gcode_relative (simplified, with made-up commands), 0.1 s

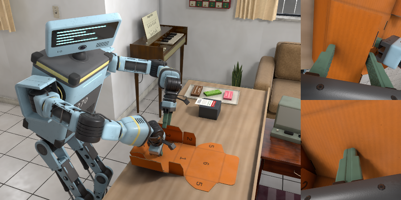R 523 -40 16, -2 42 -91, 4 -91 -42, 0. L 519 54 121, 2 -47 -88, 3 -88 47, 55. Base. Camera 942 -1133 935, -35 81 -47, 92 38 -2

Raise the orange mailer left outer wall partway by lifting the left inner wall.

T1 G91 G1 X0.0 Y0.0 Z0.0 A0.0 B0.0 C0.0 S0.1
T2 G91 G1 X-0.7 Y19.0 Z5.1 A0.6 B0.1 C0.0 S55.0
